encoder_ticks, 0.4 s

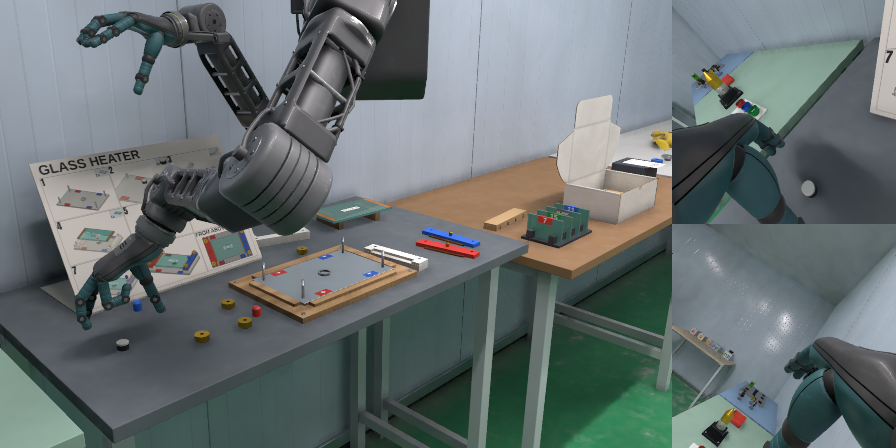R joints 10 6 -27 141 28 -64 -6, 419 41 449, 46 54 -70, 44 54 71, 96, tips 15 -12 123, 21 106 124, 4 106 125, -13 107 122. L joints 27 53 -72 119 4 -78 94, 411 207 68, 0 0 -100, -94 -34 0, 96, tips 15 12 123, 23 -106 124, 6 -104 126, -10 -40 66. Torso joints 527. Base. Camera 135 1221 546, -7 -95 -31, -100 7 0
2164,2119,1737,3655,2364,1317,1982,96,15,-12,123,21,106,124,4,106,125,-13,107,122,2359,2646,1223,3403,2092,1164,3113,96,15,12,123,23,-106,124,6,-104,126,-10,-40,66,527,0,0,2048

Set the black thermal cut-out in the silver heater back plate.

2164,2119,1737,3655,2364,1317,1982,96,15,-12,123,21,106,124,4,106,125,-13,107,122,2358,2634,1222,3384,2088,1172,3112,74,15,-5,125,24,-90,125,6,-91,125,-10,-41,65,527,0,0,2048
